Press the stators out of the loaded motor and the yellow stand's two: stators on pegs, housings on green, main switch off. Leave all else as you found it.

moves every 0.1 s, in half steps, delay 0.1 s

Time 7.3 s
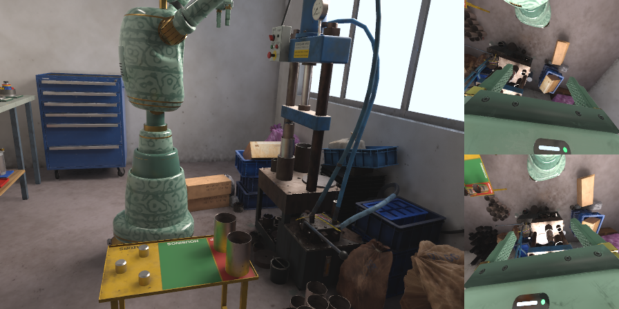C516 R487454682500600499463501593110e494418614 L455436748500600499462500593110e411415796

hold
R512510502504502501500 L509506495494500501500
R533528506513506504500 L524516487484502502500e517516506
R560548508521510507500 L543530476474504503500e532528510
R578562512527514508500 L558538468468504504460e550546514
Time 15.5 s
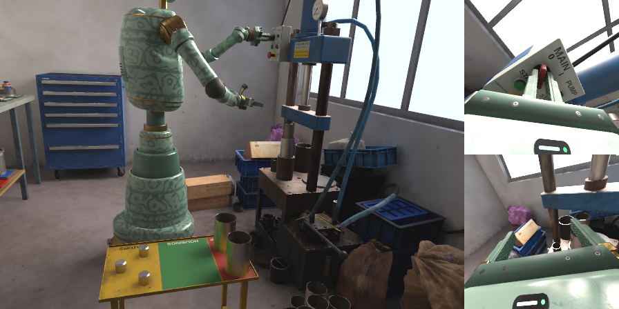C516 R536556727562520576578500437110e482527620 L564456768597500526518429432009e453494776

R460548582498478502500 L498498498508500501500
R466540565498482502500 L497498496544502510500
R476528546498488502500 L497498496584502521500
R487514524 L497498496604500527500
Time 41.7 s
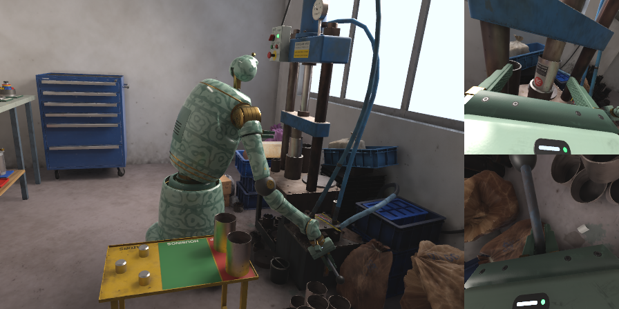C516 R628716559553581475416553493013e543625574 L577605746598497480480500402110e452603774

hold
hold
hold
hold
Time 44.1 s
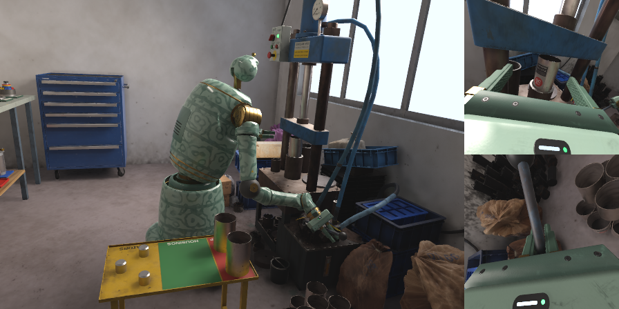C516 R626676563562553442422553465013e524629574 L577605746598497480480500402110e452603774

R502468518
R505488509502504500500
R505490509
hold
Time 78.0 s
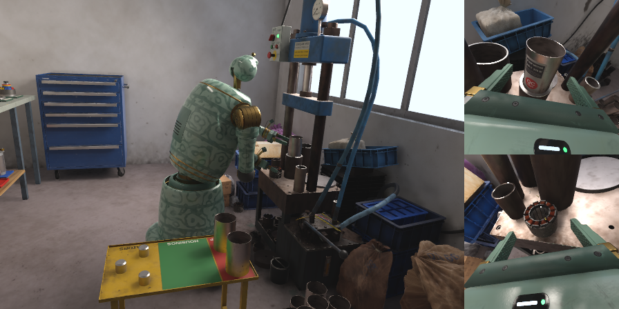C516 R573656726571550549557500418110e525631627 L599613736593527474473500404110e483593785

R553536537500498500492 L570520479
R549532534 L562516482
R536524526 L547512486
R520514514 L525506493500498500500
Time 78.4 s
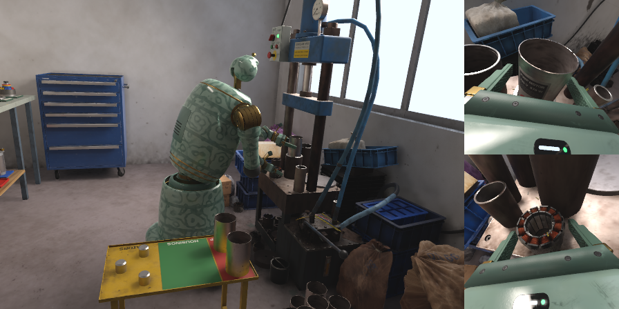C516 R583664734571550549557499418102e533627635 L613617732593527474473500404110e496598780

R507504505502498500460 L508502497500498500460
R500498502502498500460 L500498498500500500460
R498498500500500500460 L498498498500500500460
R498498500500500500490 L498498500500500500490
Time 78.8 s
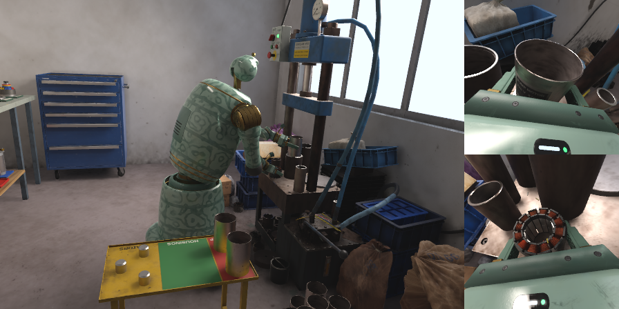C516 R585665735571550550557500418077e535626637 L615618731593527475474500403083e499599778

R498498500500500500490 L498498500500500500490
R498498500500500500490 L498498500500500500490
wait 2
R498472498 L498470498
R497444490 L492446497
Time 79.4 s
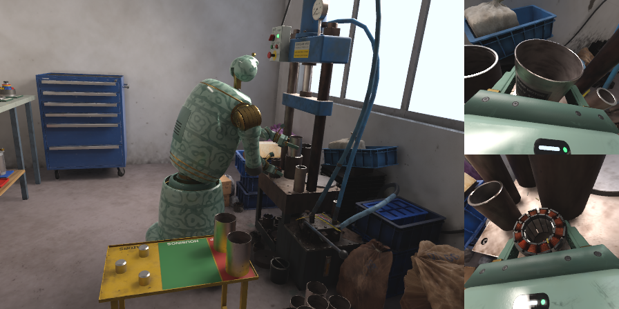C516 R585665735571550550557500418077e535625637 L615618732593528475474500403083e499599779

R493418463 L458436489
R487410431502502498500 L423448480
R488416411502504498500 L400464475500498498500e431504513
R494420408502506498500 L398476473e426510508
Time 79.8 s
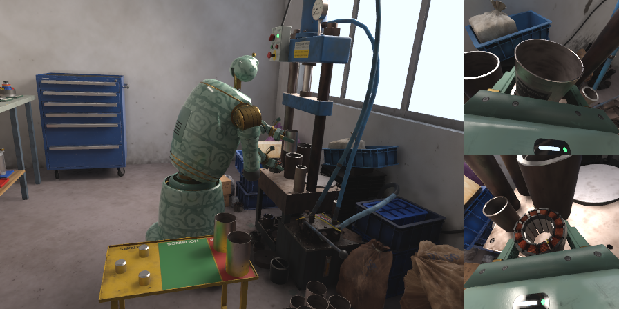C516 R582649722571551549557500418077e531631625 L602607728593528476475500403083e491595783

R506426406500512498500 L412486477e438506506
R516426405500518498500 L435490482e456498506
R526428404502524498500 L464494489e478498503
R532428403501530496500 Le492500499
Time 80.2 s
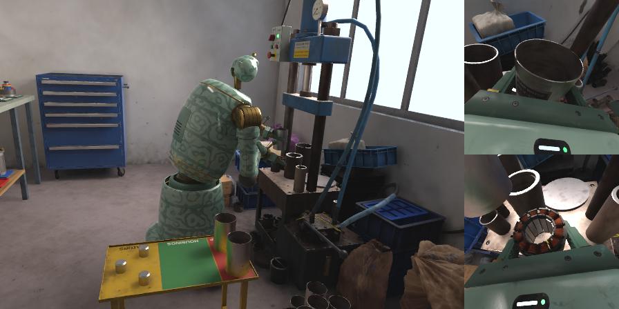C516 R585636703575551541548500412077e525634615 L588605725593528476475500403083e481595785

R536430403499532496500 L498496498
R534430407500530498500
R528440420500524498500
R520454441502518498500
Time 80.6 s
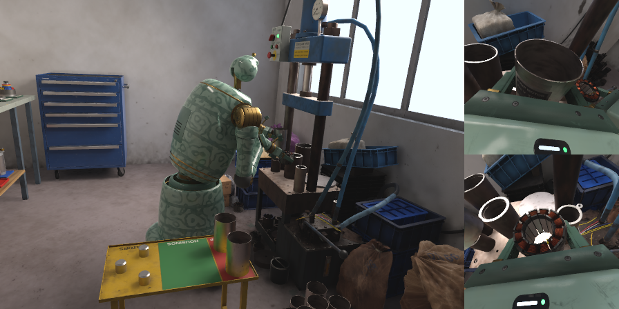C516 R592624685582551526530500405077e520634614 L588605725593527476475500403083e481596784

R510470466502512498500
R502482488
hold
hold
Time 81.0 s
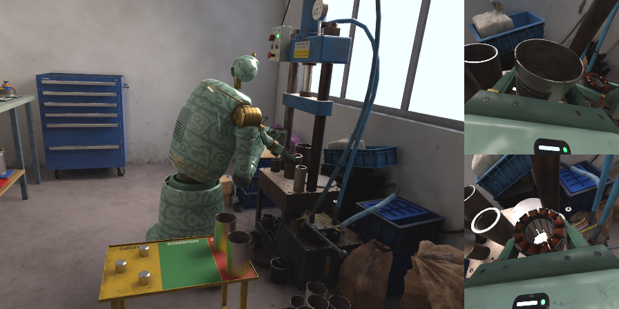C516 R593621681584550522525500403077e519634615 L588605725593527476475500403083e481596784

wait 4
L496496499
hold
hold
hold
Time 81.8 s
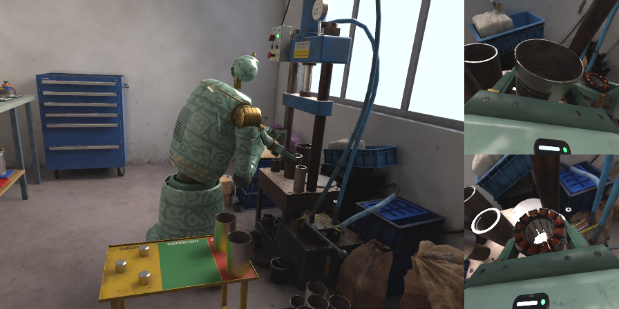C516 R593621681584550522525500403077e519634615 L588605724593527476475500403083e481596784

B499500498
B498499493
B496497485
B493496476
B490495468
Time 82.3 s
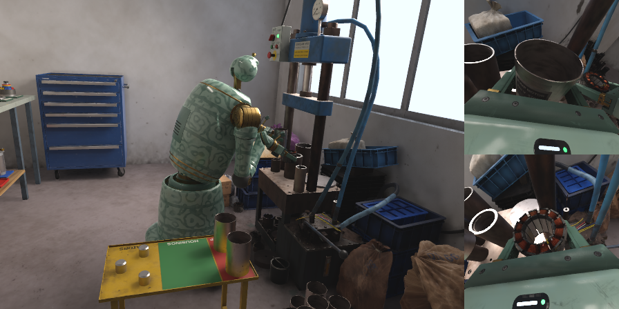C516 R594621677584550520523500403077e518634613 L589605721593527474473500404083e483596783

B487494460
B485493453
B483492446
B481491440
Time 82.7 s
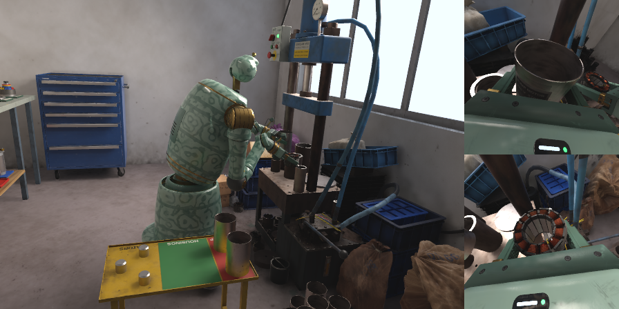C516 R592621654586550509510500401077e507634599 L593605698588527462460500408083e498596772

B479490433
B478490429
B477490425
B475489421
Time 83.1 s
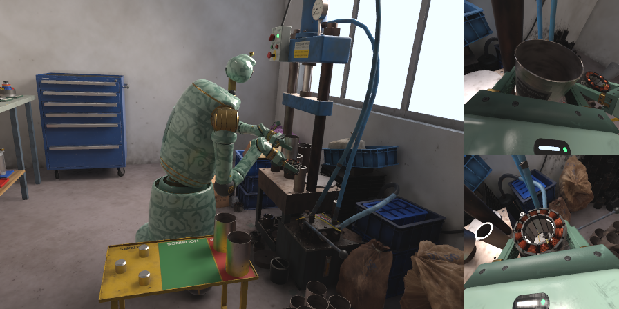C516 R586621624586550494493500400077e495634586 L594605668580528447445500416083e512596759

B474488418
B473488415
B473488414
B473488414
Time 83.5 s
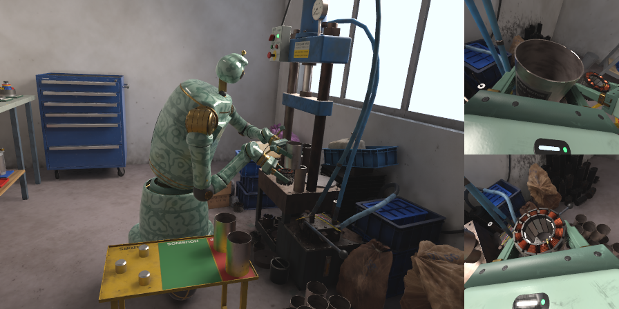C516 R569621586583550474470500405077e471634571 L588605627566528430427500432083e529596734

B473488414
B473488415
B474488418
B475489421
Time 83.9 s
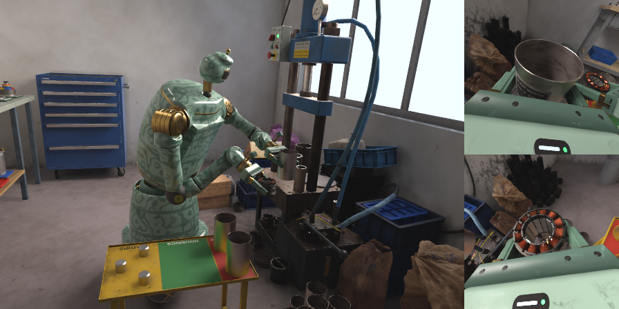C516 R542621552573550454447500415077e443634561 L570605586546528416412500452083e540596705

B476490424
B478490429
B480490434
B481491439
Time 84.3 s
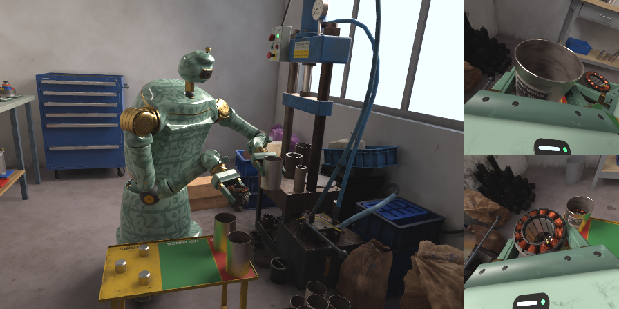C516 R508621525560550437428500431077e412634558 L543605552524527407403500475083e543596671

B483492446
B485493453
B488494460
B490495468
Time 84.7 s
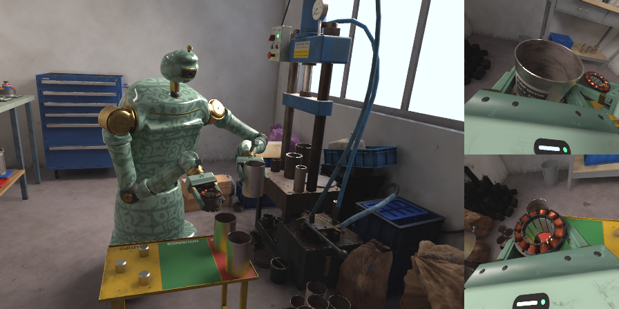C516 R486621514551550430419500442077e398634560 L525605536511528405401500488083e542596657

B493496476
B495497485
B498499493
hold
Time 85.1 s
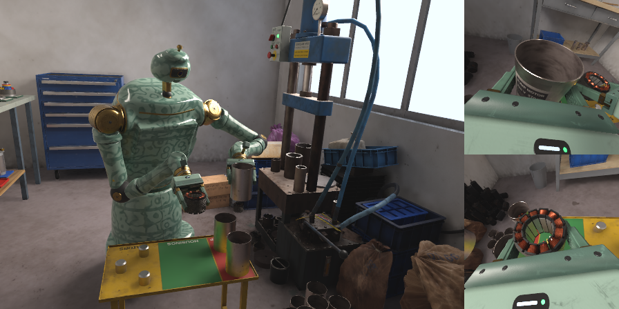C516 R473621510545550426415500448077e389634561 L514605528504528404400500496083e540596648

hold
hold
hold
R473506497500506500500 L484500482
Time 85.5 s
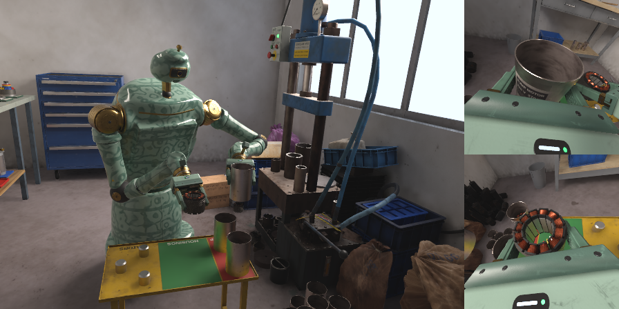C516 R473621510545550426414500448077e389634562 L514605528504527404400500496083e540596647

R446522491500514500500 L468506460
R419540484498522500500 L451512436500498500500
R405548482498526500500 L442516425
R399558483498526500500 L435518418498498500500
